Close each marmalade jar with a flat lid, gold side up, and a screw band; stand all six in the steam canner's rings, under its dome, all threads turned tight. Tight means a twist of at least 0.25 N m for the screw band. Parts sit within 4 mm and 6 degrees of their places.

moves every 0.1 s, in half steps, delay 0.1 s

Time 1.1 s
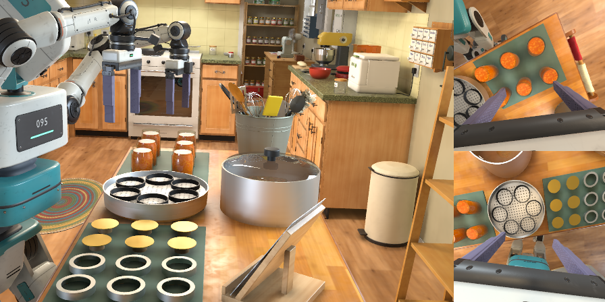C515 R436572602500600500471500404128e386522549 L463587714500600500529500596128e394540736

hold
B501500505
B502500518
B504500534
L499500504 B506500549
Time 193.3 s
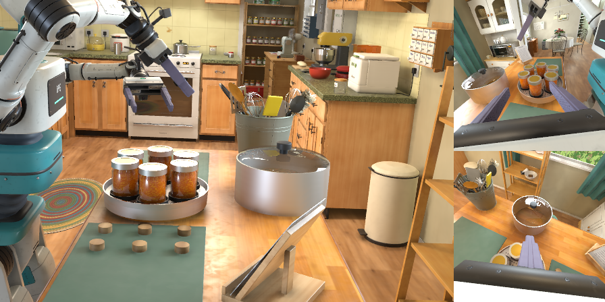C515 R477557617562576521532500405000e414506532 L446580680535534413407500463108e350565757

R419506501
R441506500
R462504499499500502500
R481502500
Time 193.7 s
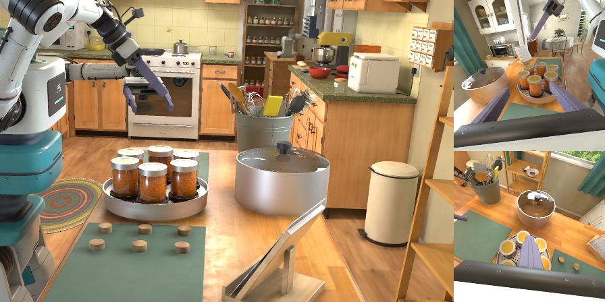C515 R460558617561576521532500405000e407502529 L446580680535534413407500463108e350565757

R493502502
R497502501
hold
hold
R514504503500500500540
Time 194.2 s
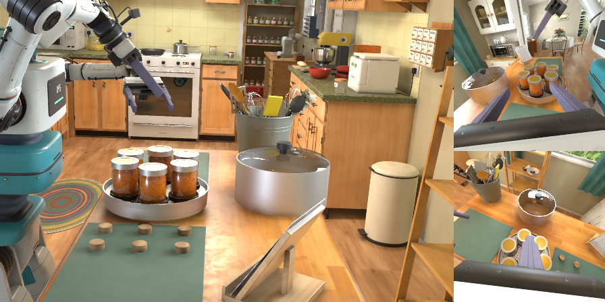C515 R459558617561577521532500405000e407502529 L446580680535534413407500462108e349565757

R530510506501500498540
R554520511501498496540e521508512
R575526516502498494540
R587530518502496494540
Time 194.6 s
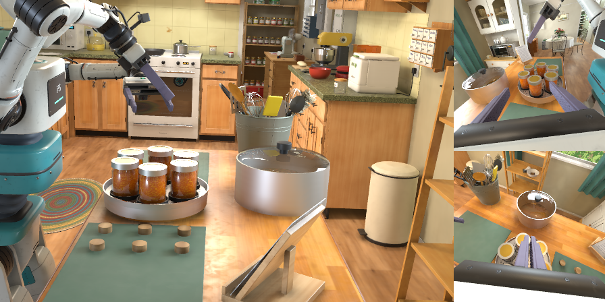C515 R470562619562575522533500406027e412504532 L446580680535534413407500462108e349565757

R593532520502496494540
R597534520503498492538e542526526
R597532520503498492500e539526529
R594532521503496492500e541530527
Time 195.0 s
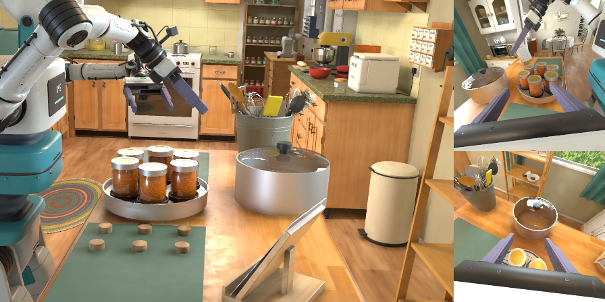C515 R488568623564573524535500406084e420509536 L446580680535534413407500462108e349565757

R594532521503496492500e541534527
R595532519503498492500e540538531
R597532520503498492500e539542533
R597532520503496492500e539544535
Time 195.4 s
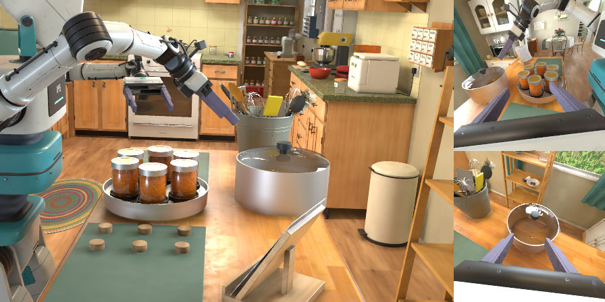C515 R512576629567569527537500407084e431519545 L446580681535534413407500462108e349565757

R595532519505496493500e537546539
R591530520505498493500
R582528519503498492500
R561520513502498494500
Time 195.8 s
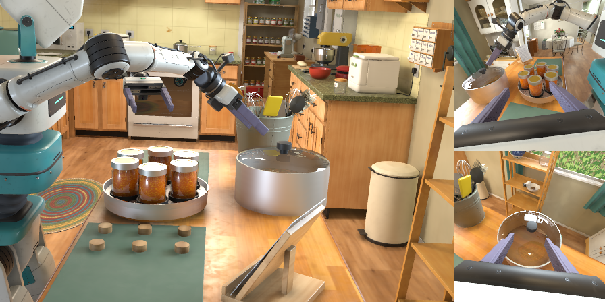C515 R530583632569566529539500408084e437527552 L446580680535534413407500462108e349565757

R538510507
R518502504501500496500
hold
hold
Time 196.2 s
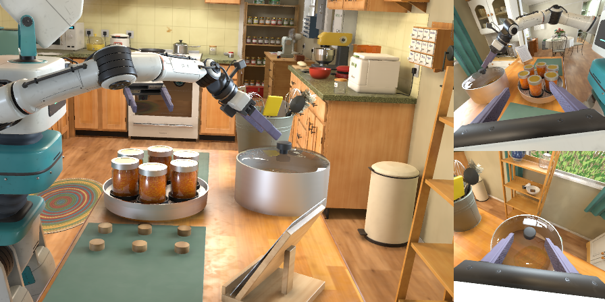C515 R537585634570564530540500408084e441533557 L446580680535534413407500462108e349565757

hold
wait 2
R501500498
hold
hold
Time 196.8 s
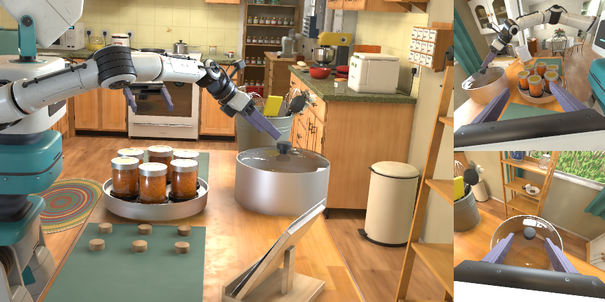C515 R537585634570564530540500408084e440533557 L446580680535534413407500462108e349565757

hold
R509508503500500500486
R519516507
R528526512
R536534517
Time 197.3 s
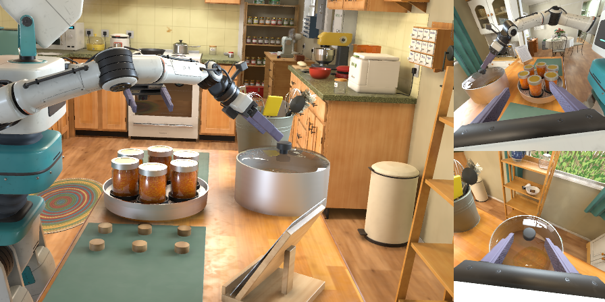C515 R540587635570564530540500408084e442537560 L446580680535534413407500462108e349565757

R541536517
R539536516
R531528513
R522518510
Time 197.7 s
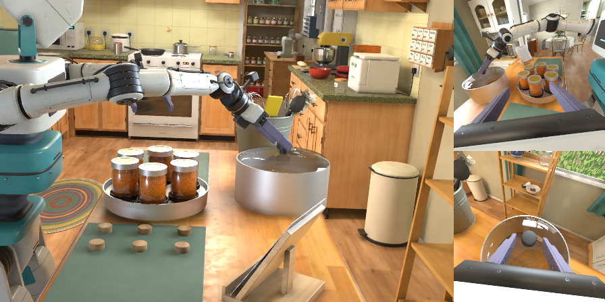C515 R548595638570565531540500408070e444547570 L446580680535534413407500462108e349565757

R511508504
hold
hold
R500500500500500500460
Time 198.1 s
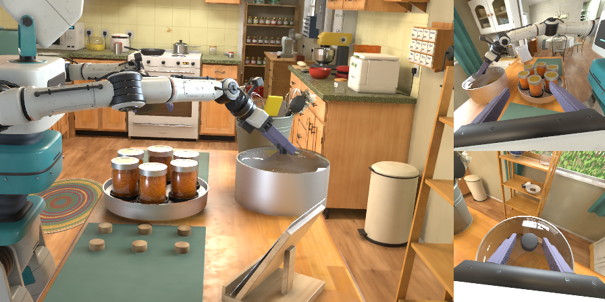C515 R550597639570564531540500408070e444549572 L446580681535534413407500462108e349565757

R500500500500500500460
R500500500500500500460
hold
R500498500500500500460
R500500500500500500460
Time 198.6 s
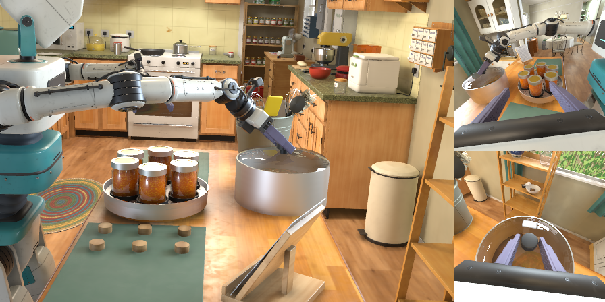C515 R550597639570564531540500408043e444549572 L446580681535534413407500462108e349565757

R500498500500500500490
R500490500500500500490
R500476500500500500490
R500450500e495474507
R500422500
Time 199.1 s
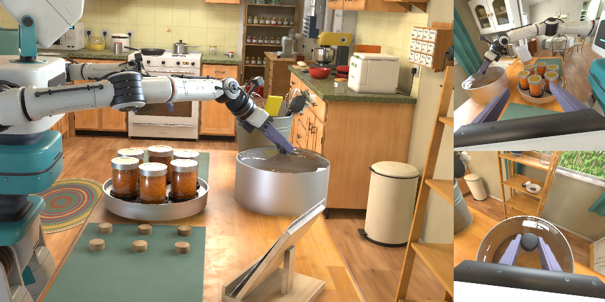C515 R550595639569565530540500408043e444547573 L446581681535534413407500462108e349565757

R498400499
R496390501
R486388497
R472394494
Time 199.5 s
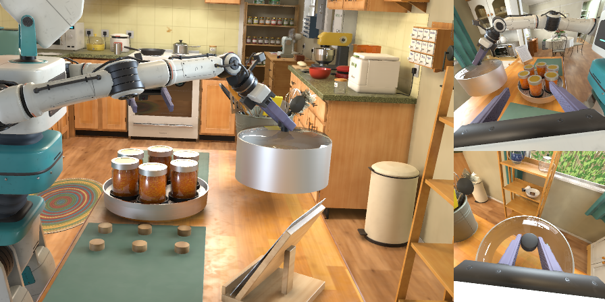C515 R549574639569565530540500408043e441539575 L446580681535534413407500462108e349565757

R451406489e481432451
R428424481e477424422
R411452477e471430409
R401474475e465440409
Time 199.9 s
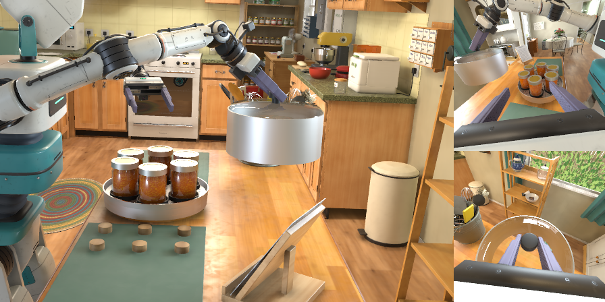C515 R537557636570564530540500408043e436524561 L446580681535534413407500463108e349565757

R394490475e462448416
R394496475e458456426
R394500475e458464434
R394502475e458470440
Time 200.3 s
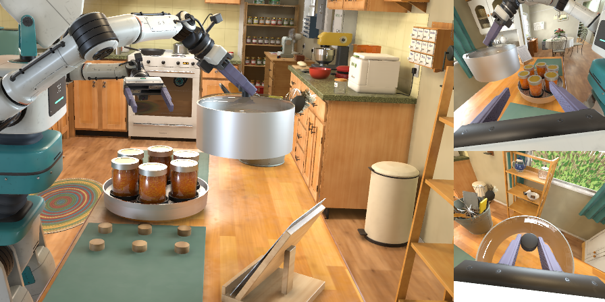C515 R517555631571564530540500408043e429515547 L446580681535534413407500463108e349565757

R394500475e456472446
R394500475e456476450
R396500476e457480455
R396500476e456482457
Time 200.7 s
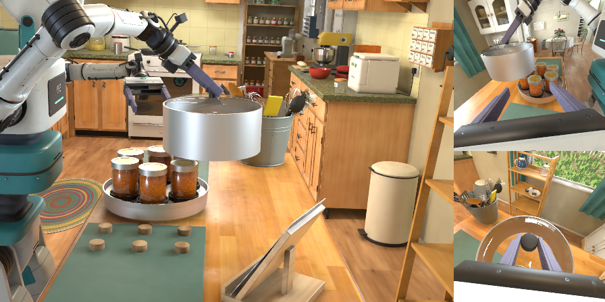C515 R491556625570564530540500408043e417508532 L446580681535534413407500463108e350565757

R396500476e455484461
R400500477e457488466
R414500480e463490472
R431500484e469492479
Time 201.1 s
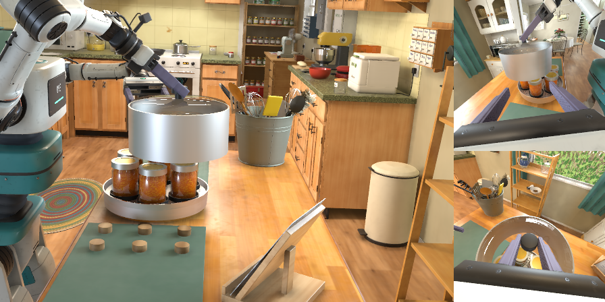C515 R471557620570564530540500408043e410506526 L446580680535534413407500463108e350565757

R451498489e478496486
R471498492e486498491
R487496495e493498495
R496496499e498500499
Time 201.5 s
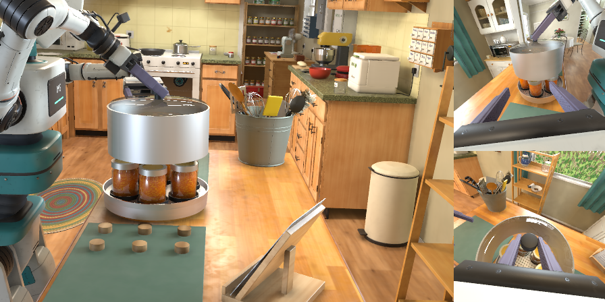C515 R460557617570565530540500408043e405504522 L446580680535534413407500463108e349565757

hold
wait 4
R497494501
hold
R497494501501500498500
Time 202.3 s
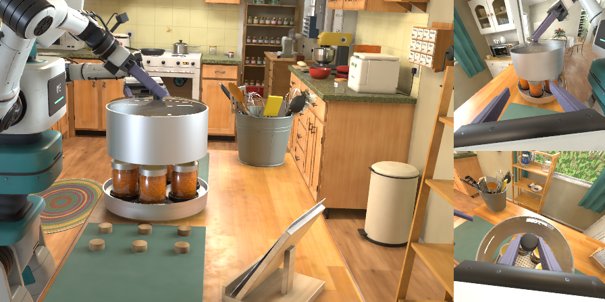C515 R460557617570565530540500408043e405504523 L446580680535534413407500462108e349565757

R498496499
hold
R498502499
R496514499
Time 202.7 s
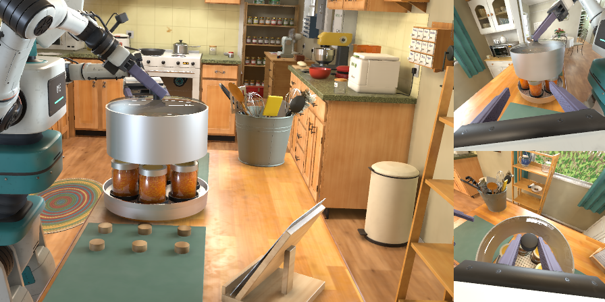C515 R460557617570564530540500408043e405504523 L446580681535534413407500462108e349565757

R494534498
R496554499
R498568499e521506514
R498574499e526508518
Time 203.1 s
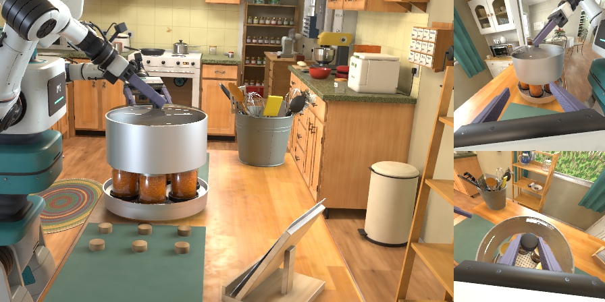C515 R459567617571564531540500408043e409506524 L446580680535534413407500462108e349565757

R496568499e529510519
R496554499e526510518
R498538499e521510514
R498526499e516508510
